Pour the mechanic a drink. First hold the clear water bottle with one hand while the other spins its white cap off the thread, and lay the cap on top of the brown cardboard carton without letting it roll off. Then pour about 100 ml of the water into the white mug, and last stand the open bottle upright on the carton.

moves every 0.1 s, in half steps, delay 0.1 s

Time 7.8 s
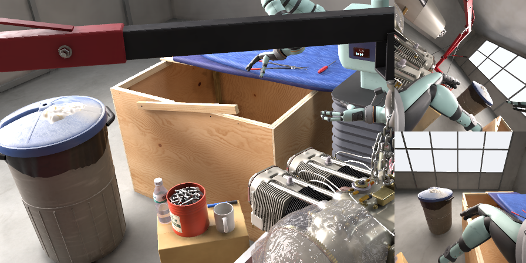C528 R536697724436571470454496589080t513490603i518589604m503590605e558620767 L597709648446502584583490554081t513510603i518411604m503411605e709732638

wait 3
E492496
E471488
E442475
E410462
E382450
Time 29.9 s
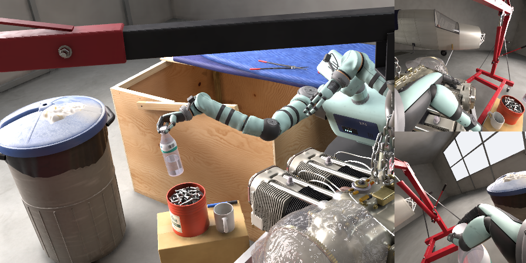C528 R440721664462532413408500540007t517522603i514546603m505539551e544737675 L572690623435571527537500593081t513510603i518411604m503411605e661696595

R564484511501484498500
R542490507501490498500
R524494504500494500500
R510496502
hold
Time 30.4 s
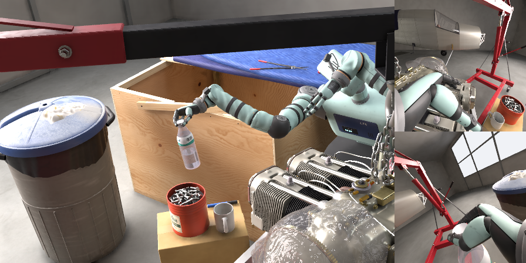C528 R455718667472532410405500530007t517522603i514546603m505539551e551733670 L572690623435571527537500593081t513510603i518411604m503411605e661696595

hold
Rt499546470i508462467
hold
R503488503 L505490504
R507470505e501486509 L506476507499500502500e511478506
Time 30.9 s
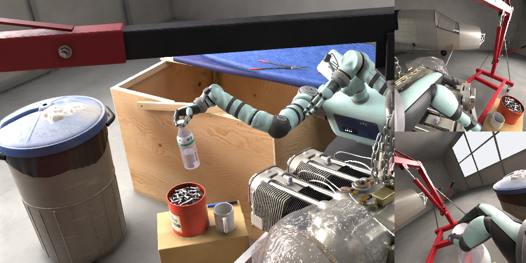C528 R455718667472532410404500529008t515522603i515546603m505539551e551733670 L572690623435571526537500593081t513510603i518411604m503411605e661696595

R509452505e506470517 L508458507e523454513
R510440508499500502500e509460522 L512444509497500501500e524442515
R508440507e506460524 L511442506497500501500e520444516
R502446501500500500500e504462523 L504448501e514450514
R499458497e504468523 L499458497e510456512
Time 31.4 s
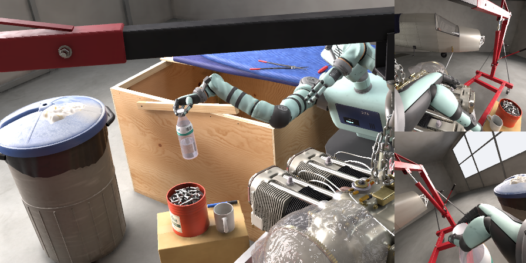C528 R457704668472531409404499529008t515522603i515546603m505539551e553720676 L574677625434570525537502593081t513510603i518411604m503411605e668680601

R501462498e505470521 L499462497e509458510
R502460501e505468521 L502462501e509460510
R504458501e504468523 L502460501e507460509
R502460501e504468525 L502458501e507460509
R500462500e504468525 L501460498e507460509
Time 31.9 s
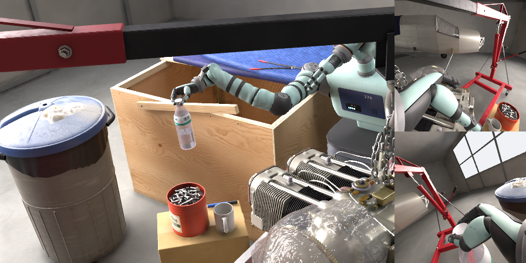C528 R456693668472531409404500529008t514522603i515546603m505539551e555710681 L573666624434571525537502593081t513510603i518411604m503411605e671667604

R500468500501500498500e501474526 L498468495503500499500e505464508
R499480497503500499500e502482524 L498480495e505470504
R499496496503500499500e500498517 L498494495e500486500
R501502498
hold
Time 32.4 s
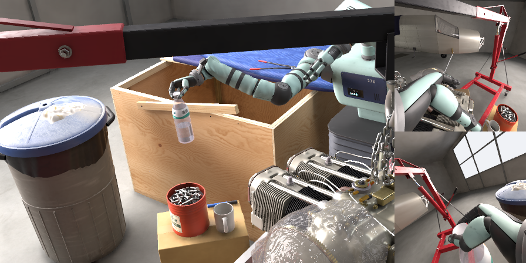C528 R456689667473533410404500529008t514522603i515546603m505539551e556706686 L572662623434571526538500593081t513510603i518411604m503411605e672660605

L502494501500500500500
hold
hold
hold
hold
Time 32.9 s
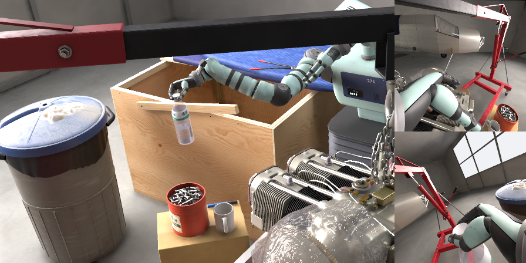C528 R455689667473533410404500529008t514522603i515546603m505539551e556706686 L571662623434571526538500593081t513510603i518411604m503411605e672660605

hold
hold
Re486530514 L504496501
Re474558531
Re467566543
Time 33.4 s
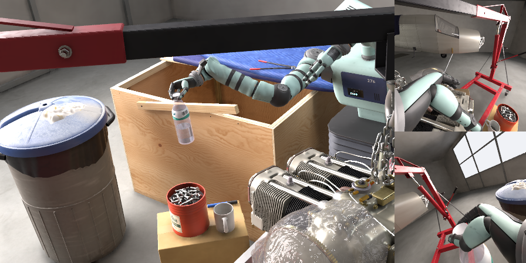C528 R455689667472533410404500529008t514522603i515546603m505539551e553712689 L572662623434571526538500593081t513510603i518411604m503411605e672660605

Re464562553
R503496503e462558558
R503494503t503547469i508463468e461550567
Re461542573
Re468528565
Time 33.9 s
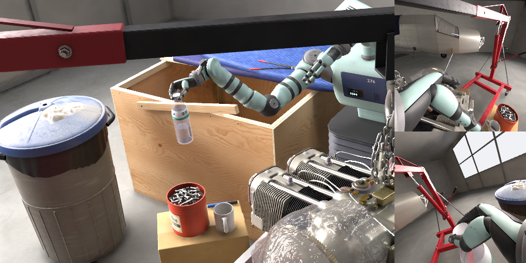C528 R455689667472534410405500530008t513522603i515546603m505539551e545725701 L572662623434571526538500593081t513510603i518411604m503411605e672660605

R503496503
hold
hold
R511492500499498502500 L501502503
R516490497500496500500 L496506505502502501500
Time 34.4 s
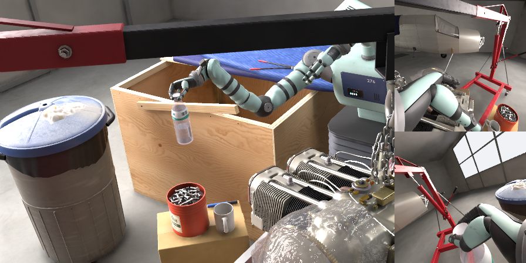C528 R455689667473533410404500529008t513522603i515546603m505539551e541729709 L572662623434571526538500593081t513510603i518411604m503411605e672661605

R525488496500494500500 L488514509503504503500
R537486492500490500500 L481522510502504505500
R550482486500486500500 L472532513504504508500
R561478484500482500500 L464540517505506510500
R568478482500480500500 L456548520505508510500
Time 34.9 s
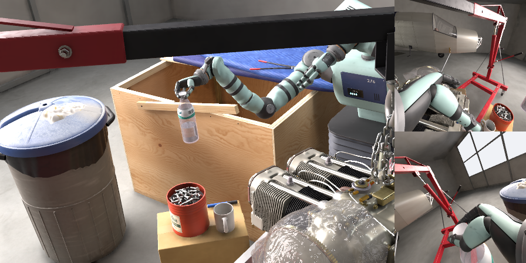C528 R465687664481533407402500520008t513522603i515546603m505539551e544730705 L565669626432567531541499591081t513510603i518411604m503411605e667666604

R573476480500478500500 L451554523505508510500
R576476479500478500500 L451556523506508513500
R576476479500478500500 L451556523506508513500
R576476479500476500500e518496479 L449556524506508513500
R576476479500476500500 L449556524506508513500
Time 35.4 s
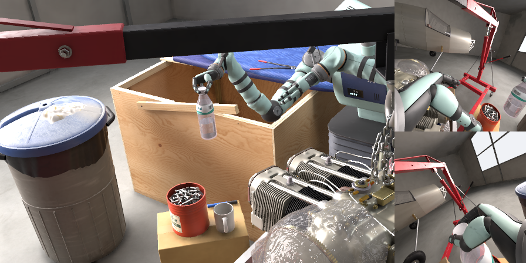C528 R483682659497532405400500503008t513522603i515546603m505539551e549730699 L552683631429559539547499588081t513510603i518411604m503411605e659676603

R577476481500476500500 L451556523506510513500
R576478479500478500500 L451556523507510511500
R571478479502478501500e516492478 L455552520507506511500
R566478482502480501500e504498495 L460546517507506511500
R554480486500484500500e499500502 L467536516505506510500
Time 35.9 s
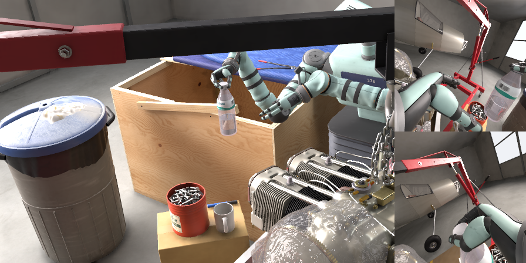C528 R505677653518532407402499481008t513522603i515546603m505539551e555729692 L536700638427548549555499583081t513510603i518411604m503411605e646693605

R542484490501486498500e496502505 L476526513502504507500
R530488494500490500500e492504510 L486516510501502504500
R518492498500494500500e492506510 L493508506
R511494500t505547468i508463469e493504506 L499500502501500503500
L502498501
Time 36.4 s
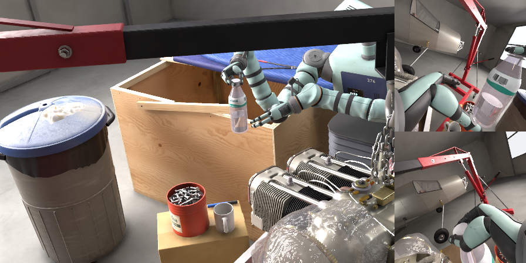C528 R513675650526532409404500473008t513522603i515546603m505539551e554729694 L530706641427544552558500582081t513510603i518411604m503411605e643699607

hold
hold
hold
hold
L504494501
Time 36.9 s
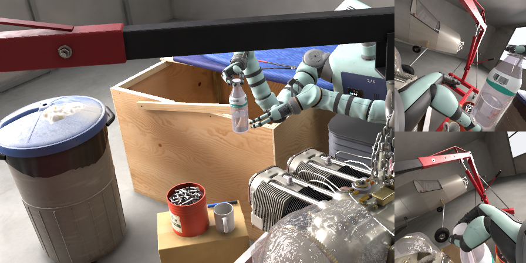C528 R513675650526532409404500472008t513522603i515546603m505539551e553729694 L530706641426544552558500582081t513510603i518411604m503411605e643699607

hold
hold
hold
L498498506
L489500513
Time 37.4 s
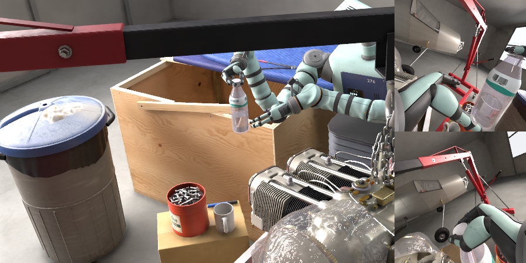C528 R513675650526532409404500472008t513522603i515546603m505539551e553729694 L530706641426544552558500582081t513510603i518411604m503411605e642699608

L476502525
L464504536
L454506543500500500500e453500547
L449506545t500498501i500502501m500503500e453498553
L454504543t500497501m500501500e455500554
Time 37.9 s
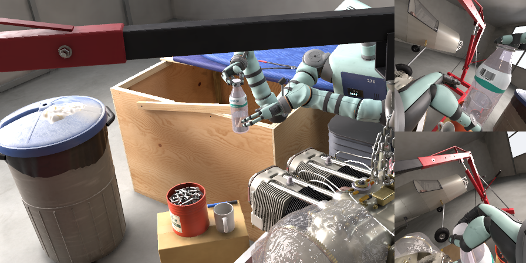C528 R513675650526532409404500473008t513522603i515546603m505539551e553729694 L520708649427544552558500581081t513510603i518411604m503411605e632699618

L462504535t500489503i500507502m500504501
L469500527t500497501i500504501m500504500
L479500518t500496500i500504500m500504500
L490498511i500497499m500504499
L495498509t500503499m500505500
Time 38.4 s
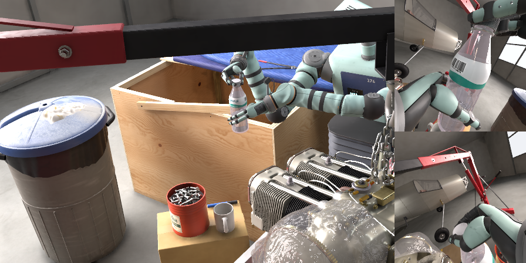C528 R513675650526532409404500473008t513522603i515546603m505539551e553729694 L510709657427544552558500581074t513503605i518417606m504416605e625699627

Ri508463470 Lm500505500
Lm500505500
Lm500505500
Lm500505500
Lm500505500
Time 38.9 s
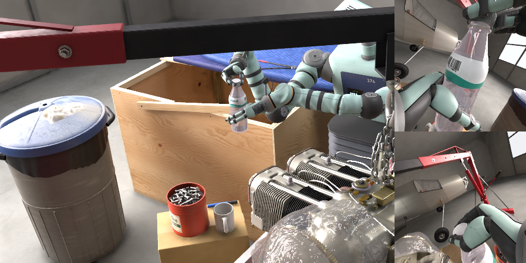C528 R513675650526532409404500472008t513522603i514546603m505539551e553729694 L509710657427544552558500582076t513507604i518413605m504423605e624699628

Lm500505500
Lm500505500
Lm500505500
Lt500498501i500502501m499500500
Lt500485502i500510502m500503499
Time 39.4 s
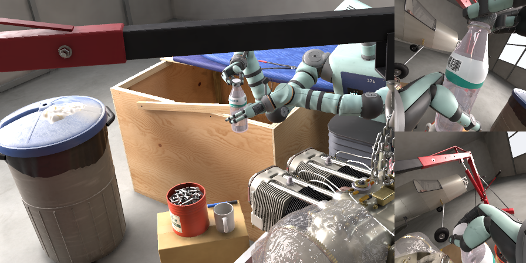C528 R513675650526532409404500473008t513522603i514546603m505539551e553729694 L509710657427544552558500582073t513507604i518413605m504430605e624699628

Lt501473502i500518503m500507499
Lt501467500i499521502m500511498
L504496501m500513497
hold
Lt501478499i500509501m500513497
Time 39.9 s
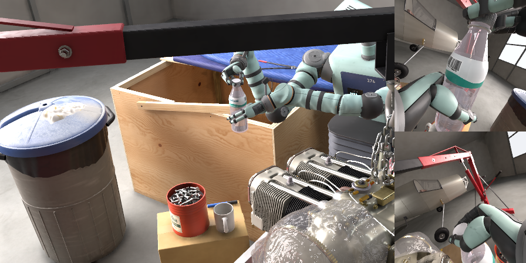C528 R513675650526532409404500472008t513522603i514546603m505539551e553729694 L509709657427544552558500582052t513494606i517427607m503431605e624699628

Rt506547468i508464471
hold
R504494499500494500500 L504496501500504500500
R504494499500486500500 L504496501500508500500
R506496500498476499500 L505496504498514499500
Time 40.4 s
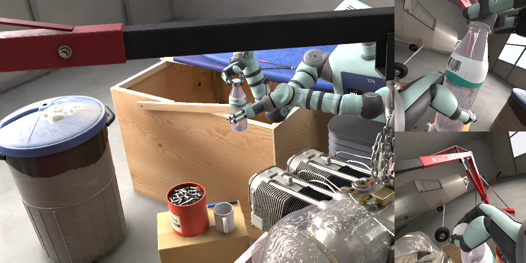C528 R513675650529533410405500469008t513522603i514546603m505539551e553728695 L509709657428543554560500580052t513494606i517426607m503432605e625699628

R506496500498468499500 L505498504498520499500
R506494500500464500500 L506496502500524500500t498478499m501511498
R507494498500462500500 L508496503500524500500
R507494498498462499500e485478507 L508498503500524500500
R506496500498462499500 L508498503499526497500
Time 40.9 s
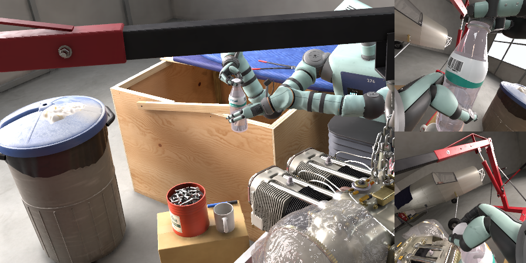C528 R514675650553533422418500443007t515522603i514546603m505537548e548724698 L510709658437543565572500569052t515494606i516426607m504432605e626698626

R509494499500462500500 L509498503499526497500t496479498i501509500
R508494501500462500500 L511496506500526500500
R506496500501462498500e475476527 L511498506500526500500
R506496500501466498500 L511498504501524498500t499481499i501507501m499513497
R506496500498472499500 L509498505501520498500
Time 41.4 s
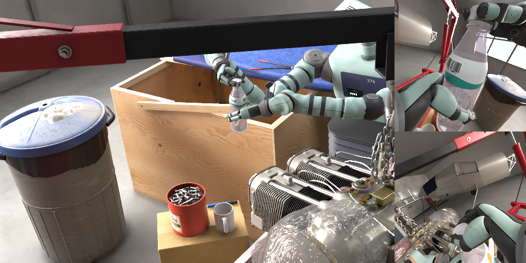C528 R515675651576533444441500419007t514522603i514546603m505538550e541717704 L511709659453544577585500553049t512492605i517429607m504431606e624702628

R506494500498480499500 L508496503500514500500
Re493490508 L508498503
R506496502500498500500 L508498503497502501500
hold
hold
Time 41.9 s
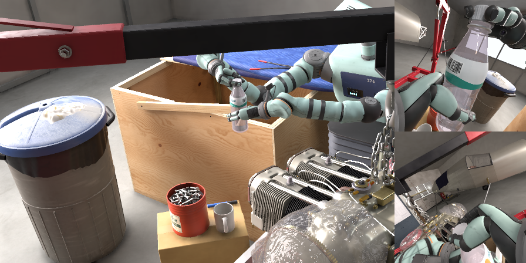C528 R516675651583532454451500413007t514522603i514546604m505538550e539715706 L511709659459543581589500545051t511493606i517426607m504432606e623704630

Rt503541477i506470480m500500502 Lt501480499m500512497
Rt500515495i501488495m500500501
Rt500499500i500501500
Rt500499500
Rt500499500i501501500m500500501
